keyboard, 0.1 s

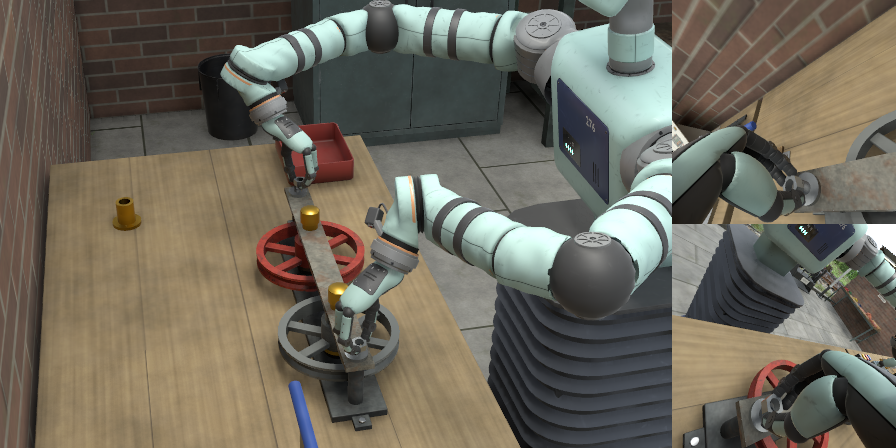R -61 848 1486, 0 100 0, 77 0 -64, 14, tips 13 26 105, 18 54 105, 3 52 105. L 32 848 1051, 0 100 0, 70 0 71, 13, tips 11 -26 104, 18 -51 104, 3 -52 105. Base. Camera 970, 0 53 85, 100 0 0

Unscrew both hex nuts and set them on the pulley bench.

R> x14 L> x13 thumb 0 -3 -1 index 0 1 -1 middle 0 1 0
